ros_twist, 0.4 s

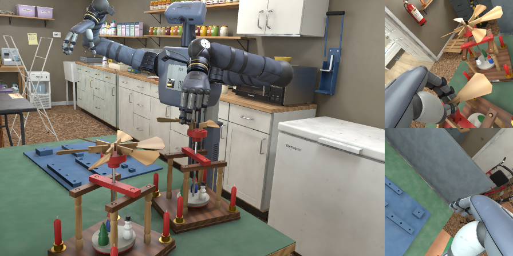R 461 -228 412, 0 0 -100, 100 0 0, 96, tips 15 -12 123, 21 106 124, 4 106 125, -13 107 122, -28 104 102. L 572 471 269, 11 3 -99, -78 -62 -10, 0, tips 15 -41 124, 23 -56 125, 6 -55 125, -10 -42 56, -22 -41 51. Base. Camera 1236 1057 466, -74 -63 -24, -66 75 5

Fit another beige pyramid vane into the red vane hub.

right_twist: {linear: {x: 0.000, y: 0.000, z: 0.000}, angular: {x: 0.00, y: 0.00, z: 0.00}}
right_gripper: {position: 0.096}
right_thumb: {thumb_x: 0.000, thumb_y: 0.000, thumb_z: 0.000}
right_index: {index_x: 0.000, index_y: 0.000, index_z: 0.000}
right_middle: {middle_x: 0.000, middle_y: 0.000, middle_z: 0.000}
right_ring: {ring_x: 0.000, ring_y: 0.000, ring_z: 0.000}
right_little: {little_x: 0.000, little_y: 0.000, little_z: 0.000}
left_twist: {linear: {x: 0.000, y: 0.001, z: -0.006}, angular: {x: 0.00, y: 0.00, z: 0.00}}
left_gripper: {position: 0.000}
left_thumb: {thumb_x: 0.000, thumb_y: 0.000, thumb_z: 0.000}
left_index: {index_x: -0.001, index_y: 0.003, index_z: 0.000}
left_middle: {middle_x: 0.000, middle_y: 0.000, middle_z: 0.000}
left_ring: {ring_x: -0.001, ring_y: -0.002, ring_z: -0.002}
left_little: {little_x: 0.000, little_y: 0.000, little_z: 0.000}
cmd_vel: {linear: {x: 0.000, y: 0.000}, angular: {z: 0.000}}
